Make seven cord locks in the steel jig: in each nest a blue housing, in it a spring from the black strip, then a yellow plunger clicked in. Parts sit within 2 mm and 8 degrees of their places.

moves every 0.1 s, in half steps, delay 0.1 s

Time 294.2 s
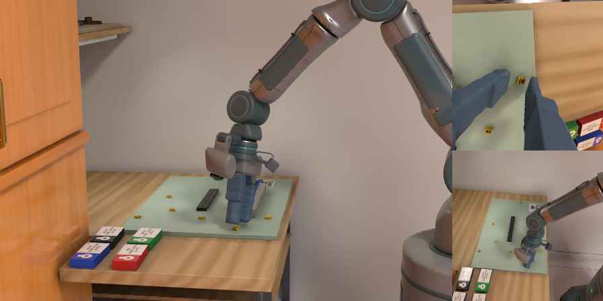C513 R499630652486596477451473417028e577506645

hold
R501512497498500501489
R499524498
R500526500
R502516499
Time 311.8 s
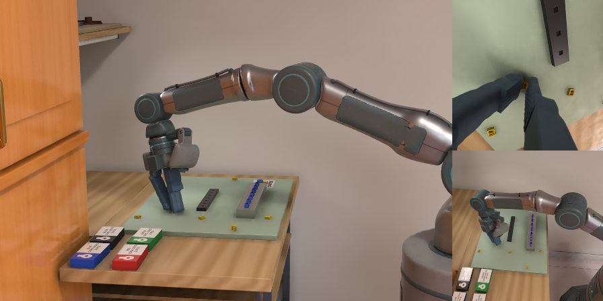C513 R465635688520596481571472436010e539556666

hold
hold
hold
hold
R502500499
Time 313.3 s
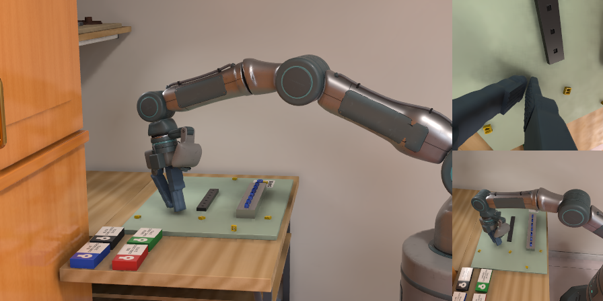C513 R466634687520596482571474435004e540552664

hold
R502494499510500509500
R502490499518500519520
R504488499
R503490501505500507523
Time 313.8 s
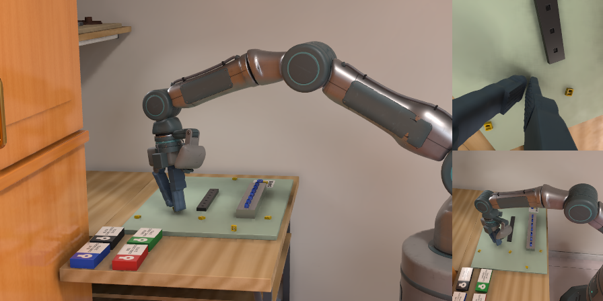C513 R466633687512599490573484434004e543544662

R499490503
R503480501
R504482499
hold
hold
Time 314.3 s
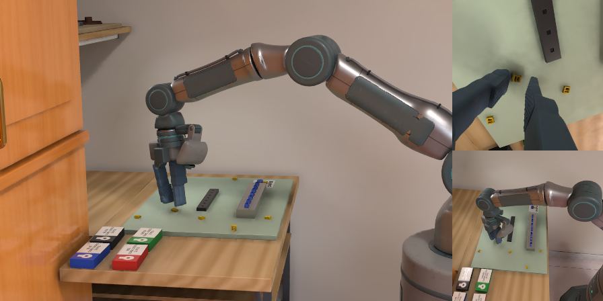C513 R466631687510599490573486433027e545541661

hold
R499500503493500492500
R496502506486500484500
R496506506486500486500
R499502503490500491500
hold
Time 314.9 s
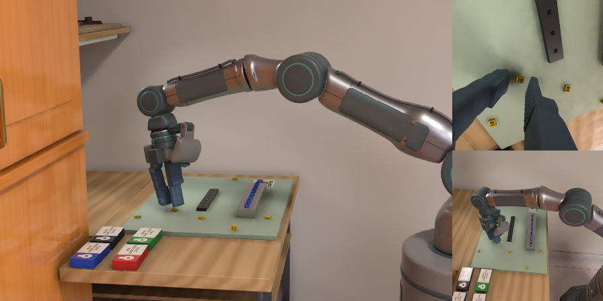C513 R464632688518597483572475435027e540551664

hold
R504498499
hold
R502500499500500500489
R502506499
R504514499
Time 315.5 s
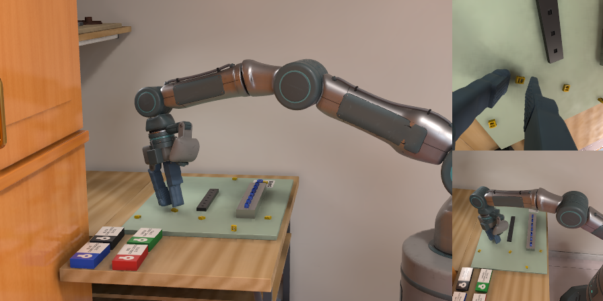C513 R464632688520596481571473435027e539554665

R504516499
R504514499
R502508499
R502504499
R502500499500500500493
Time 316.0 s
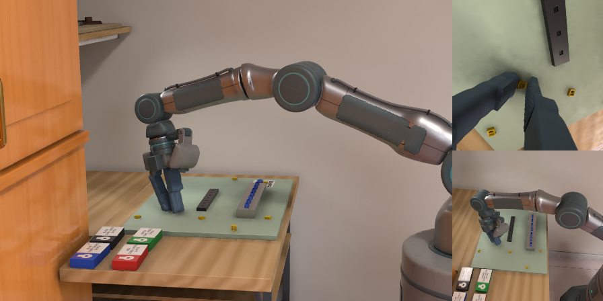C513 R465635688520596481571473435016e539555666

hold
hold
R504504499
hold
R504502499
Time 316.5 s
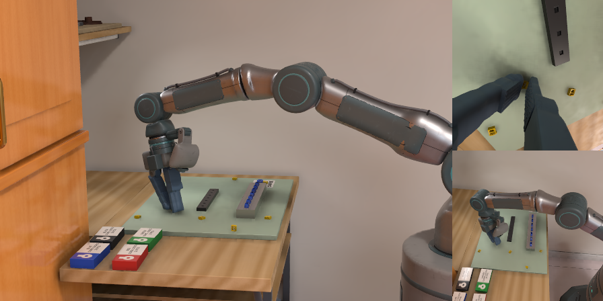C513 R464635688520596482571473435009e538556666

R504500499500500500497
hold
hold
hold
hold
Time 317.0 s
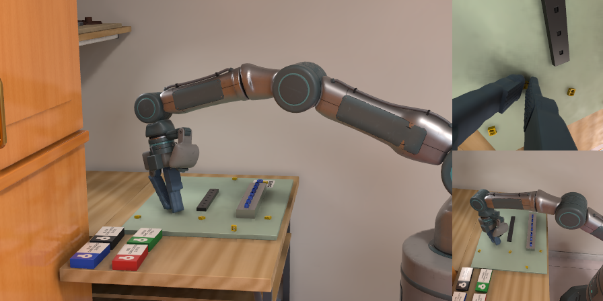C513 R465635688520596481571472436004e538556665

R506500498
R507498495
R510498492500500500507
R510498492
R509496495503500503500
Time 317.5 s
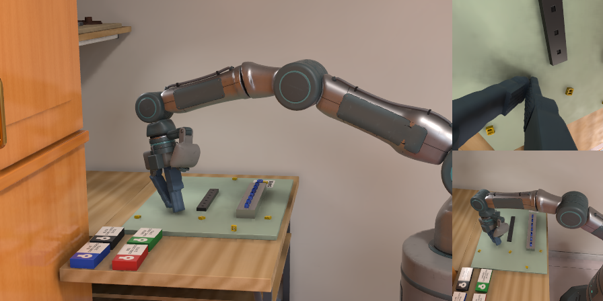C513 R465635688520596482571473435001e539553665

hold
R504500499
hold
R502498499
hold
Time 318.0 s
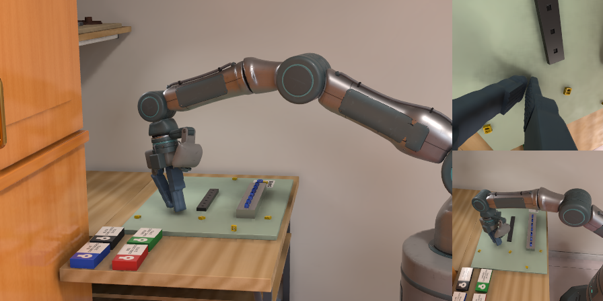C513 R466634687519597483572475435004e540551664

R504498499
hold
hold
hold
R502494499508500510500
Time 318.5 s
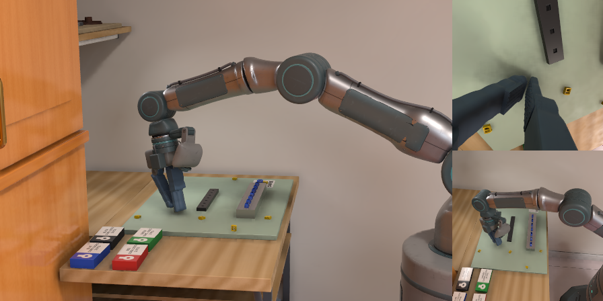C513 R466634687519597483572475435004e540551664

R500490500515500518520
R502488499513500512500
R501492502506500504523
R499490503
R503480501
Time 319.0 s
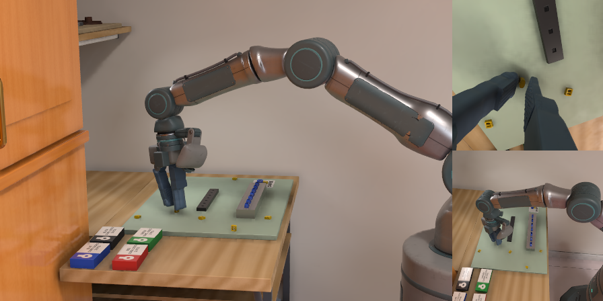C513 R466633687511599490573485434027e544542661

R504482499
hold
R502498499
hold
R504496499500498500500
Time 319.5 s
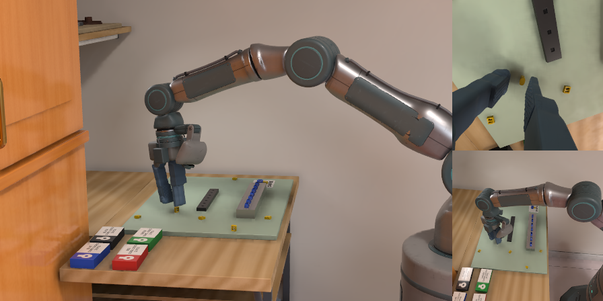C513 R466631687511599490573485434027e545541661

R509492495499482498500
R516488490499464498500
R522486486501444496500
R527488482500430494500
R530494478502420493500
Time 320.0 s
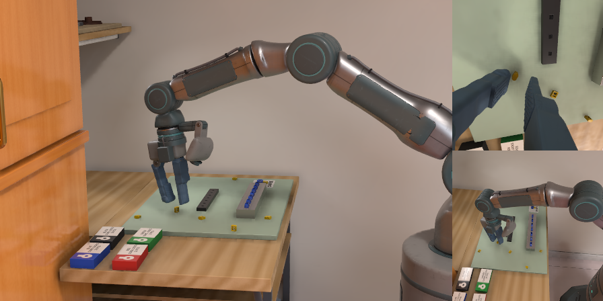C513 R470629685517598496592483466027e546538658

R532496478502416493500
R532496478501414491500
R531498480501414491500
R531502480501414491500
R531504480502416493500
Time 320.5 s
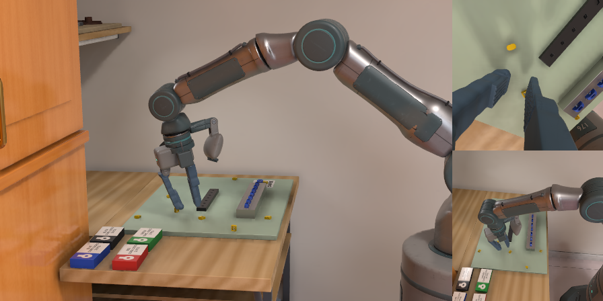C513 R478629679521597512588476541027e550530650

R526508482500428494500
R521508486500444494500
R514506493501462496500
R509504495499478498500
R504500499500490500500
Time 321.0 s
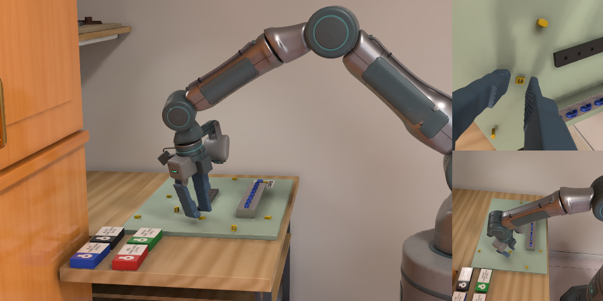C513 R482631676517596521559473576027e554524645

hold
hold
R504508501501502502489
R504516501
R503518501
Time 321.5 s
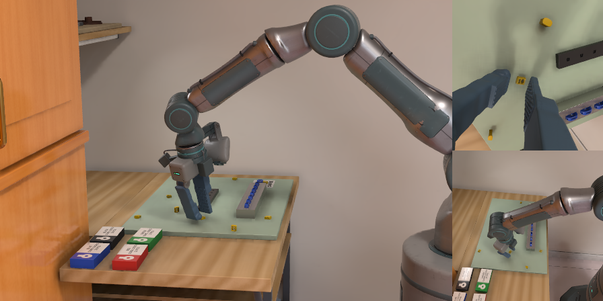C513 R482633676516596522558473576025e554524645

R502512499498500501500
R502506499
R503502501
hold
R503500501500500500493
hold
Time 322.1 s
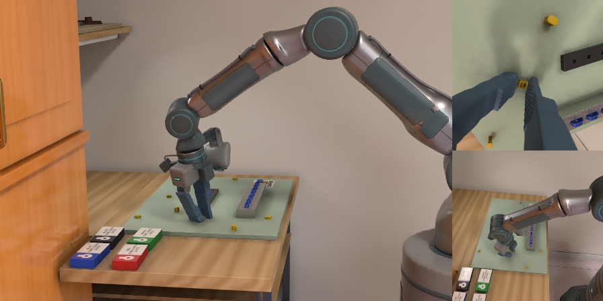C513 R482635676516596521558473577016e553525645

hold
hold
hold
R503502503
R503502503500500500497
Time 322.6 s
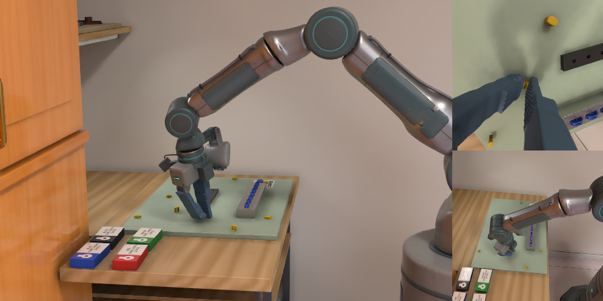C513 R482635676516596521558473577009e553525645

hold
hold
R502502499500500500506
hold
R502500499
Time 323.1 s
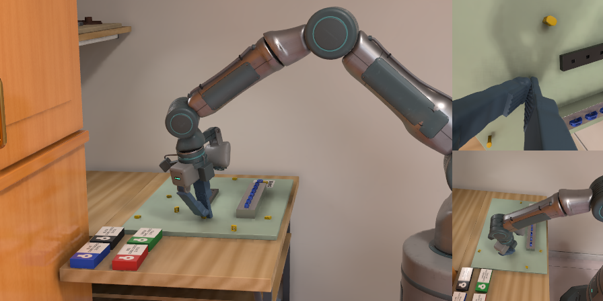C513 R482635676516596521558473577000e553525645

hold
hold
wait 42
R503498501
R505498502
R506496506
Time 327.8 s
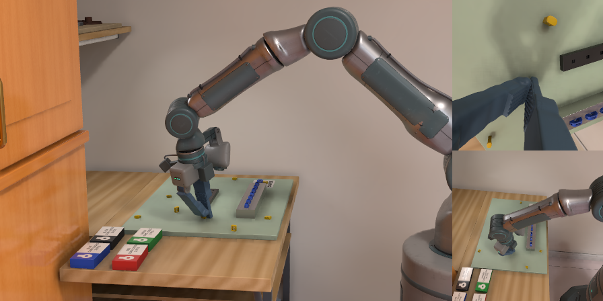C513 R482635676516596522558473577000e553525645

R509496507
R509496507497500503500
R506496506491500505500
R505492502488500509500
R502490499487500511500
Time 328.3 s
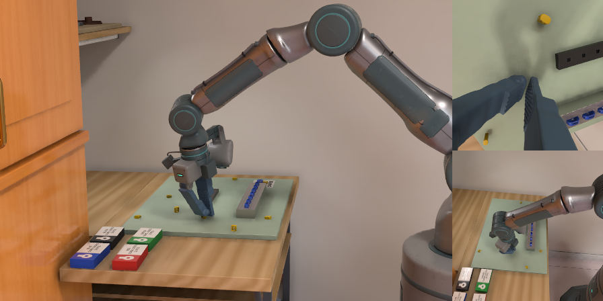C513 R483634677514597519559476577005e555523647

R499490498489500510519
hold
R499492498498500501522
R501482497
R502480499
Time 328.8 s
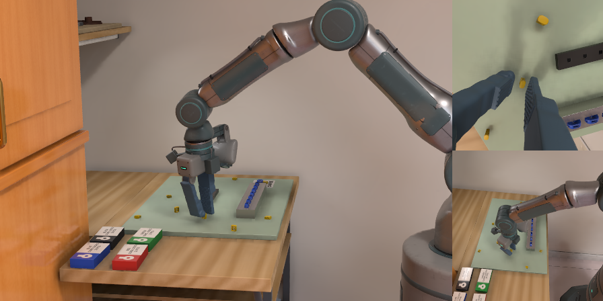C513 R483632677509599511560486579027e558521648

hold
hold
R502498499
hold
R501494502501510502500
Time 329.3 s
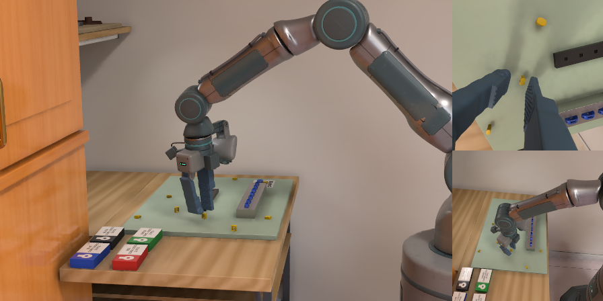C513 R483630677508599511560486579027e558520648

R498490507502526506500
R495486515505544509500
R490486520506562511500
R487486524507574512500
R486488526507580514500
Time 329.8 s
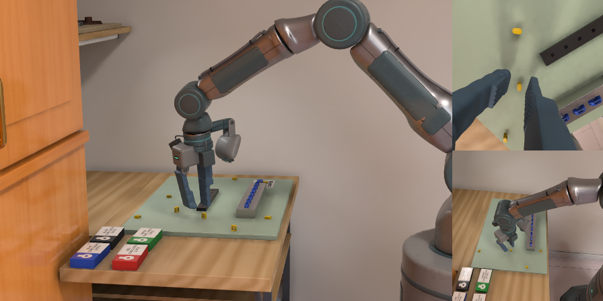C513 R480628681506599512589489544027e558521649

R488488526507582514500
R486490526507584514500
R486490526507584514500
R486492526505584515500
R489492527505584515500
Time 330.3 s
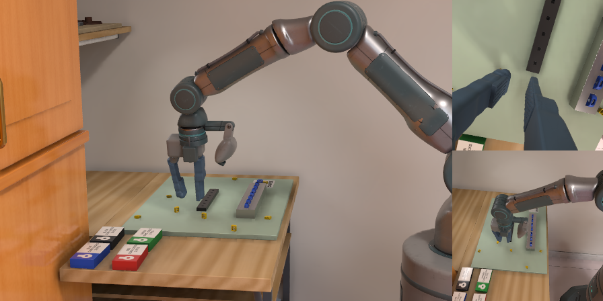C513 R477626687504599515597500476027e557522651

R489494527505582515500
R486494526504582518500
R486494526504584518500
R488496526504584518500
R488496526504582518500
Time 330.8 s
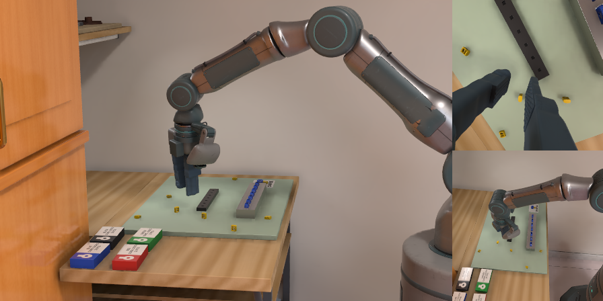C513 R472625695501599517545514412027e555525655

R489496527504582518500
R489496527502584518500
R488498526502584518500
R488498526502582518500
R488498526502582518500
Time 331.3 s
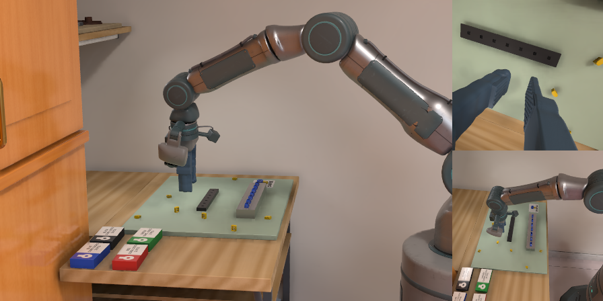C513 R469625701499598519476518405027e554528657

R489500527502582518500
R490500525502584518500
R490500525501584521500
R488500526501582521500
R488500526501582521500
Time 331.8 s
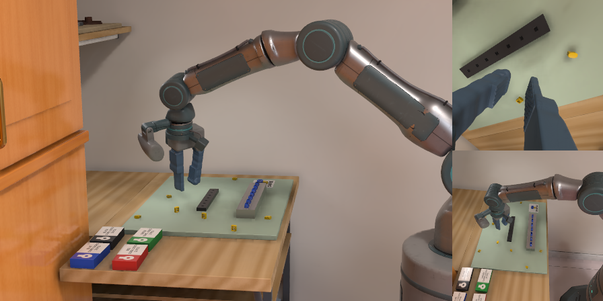C513 R465625709498598521411508455027e551533661

R488502526501582521500
R490504525501582521500
R488502526499582522500
R487504524500582523500
R487504524500582523500
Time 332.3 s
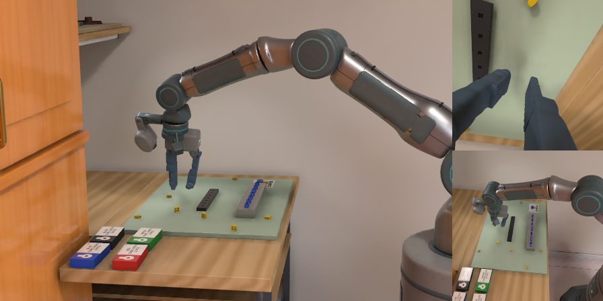C513 R462627716496597523403491522027e549537664

R487504524500582523500
R488508526500582523500
R488510526500582523500
R489510523499576522500
R492508518498562518500
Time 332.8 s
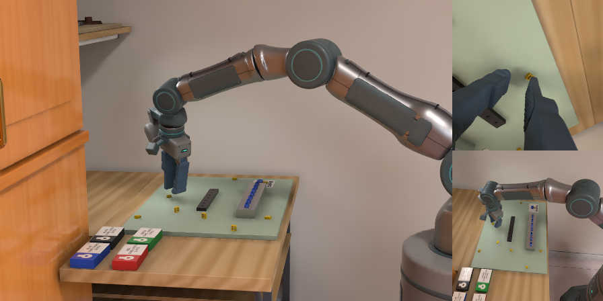C513 R458629722494597525448475582027e546543667

R494506513498544513500
R498506507499528509500
R499502504499516504500
R501500502501506502500
hold
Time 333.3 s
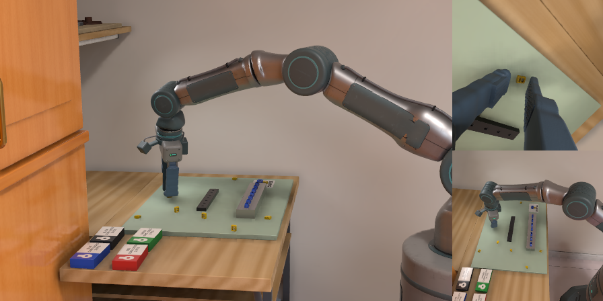C513 R456631725494596526478473594027e544547669

R503498497
hold
hold
R502504499501500502490
R499512498
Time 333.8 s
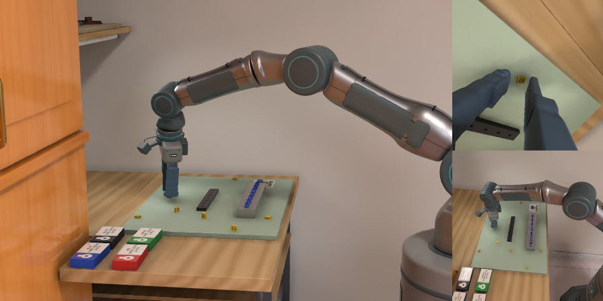C513 R456632725494596526478473594027e544547669

R501516497
R502514499
R502508499
R502502499
hold
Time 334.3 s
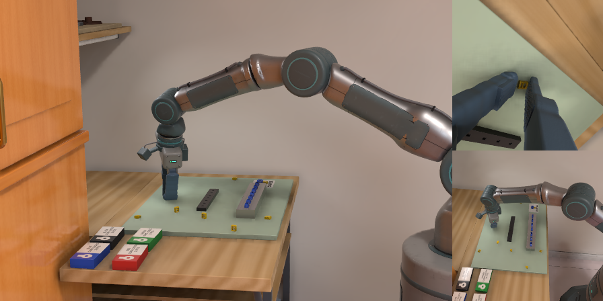C513 R456635725493596527478473594017e544548669

R502500499500500500493
hold
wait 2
R502500499500500500497
hold
R504498499
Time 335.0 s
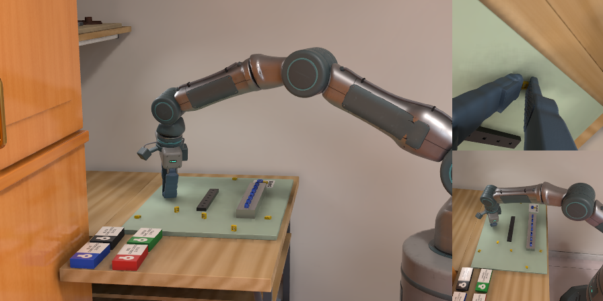C513 R456635725493596527478472594008e544548669

R503500497
hold
hold
hold
hold
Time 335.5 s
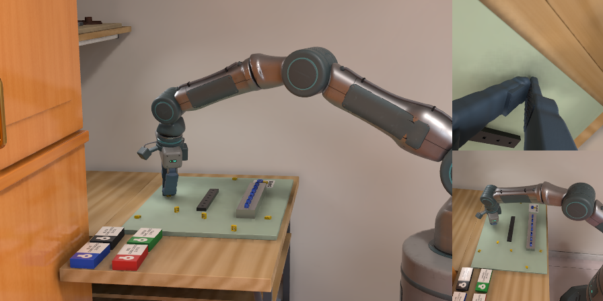C513 R456635725493596527478472594000e544548669

hold
hold
hold
R501498502
R501496504
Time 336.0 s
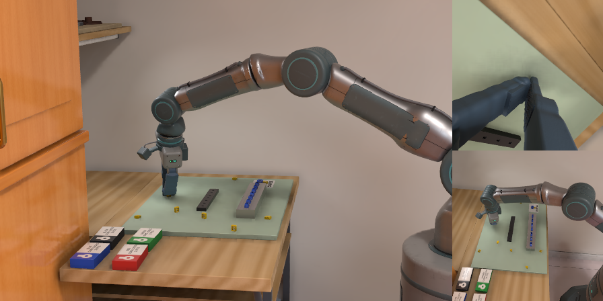C513 R456635725493596527478472594000e544548669

R501498508
R500498511498500501500
R501496508493500498500
R501492504486500497500
R502490499483500495500
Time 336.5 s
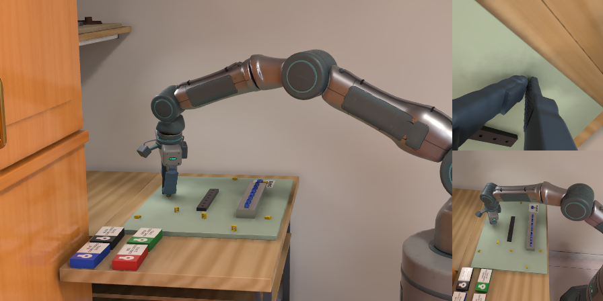C513 R456634727494597524478475594004e543550670

R503488497484500497520
hold
R503492497496500499523
R502488495
R502480499
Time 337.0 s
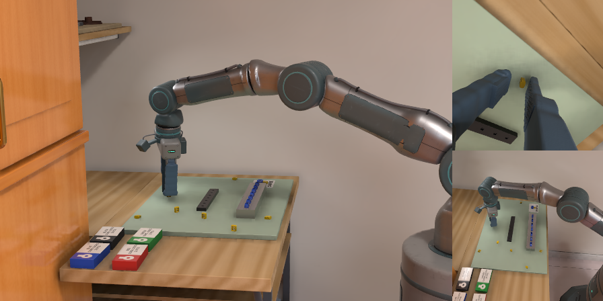C513 R456633726496599514478486596027e542556674

hold
R504492499
hold
hold
R517488513503504501500
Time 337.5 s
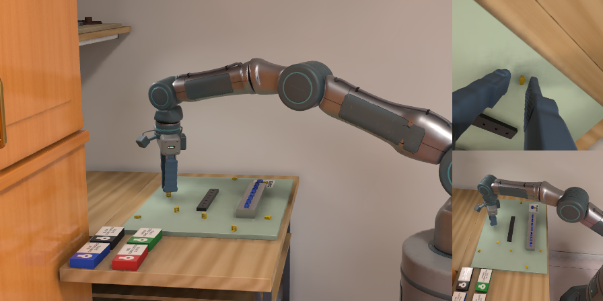C513 R456630726496599513477486596027e542556674

R534478530504510501500
R555472552504518501500
R571478566504522501500
R578484576506526500500
R583488578508526499500
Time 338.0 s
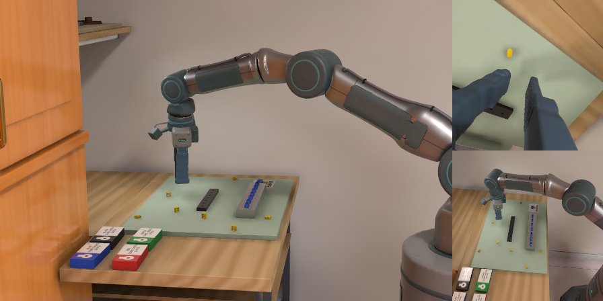C513 R466626737498599517489483598027e548548677

R584496580508528499500
R584500580508528499500
R583508578508528499500
R581512577508526499500
R568516565506522500500
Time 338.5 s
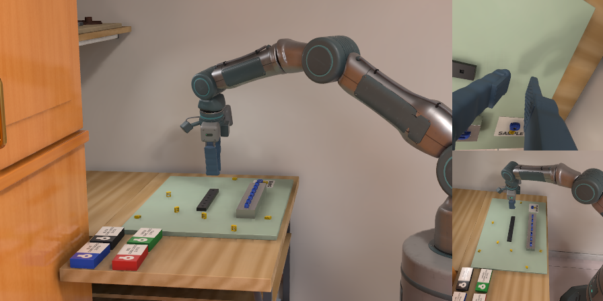C513 R490627760504597524516476596027e560542687

R554518549504516499500
R534516528504510499500
R521512516504506499500
hold
hold
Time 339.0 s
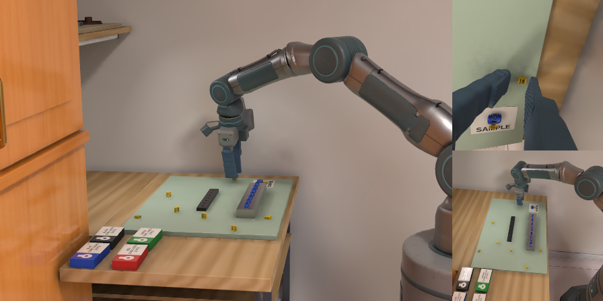C513 R500631771507596526527473593027e562543691

hold
hold
R501498497
R501502497500500500490
R501510497
R501514497
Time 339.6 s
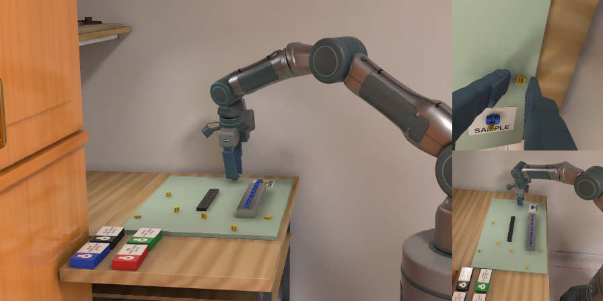C513 R500632771507596526527473592027e562543691

R501514497
R501510497
R501506497
R501502497
R501500497500502500493
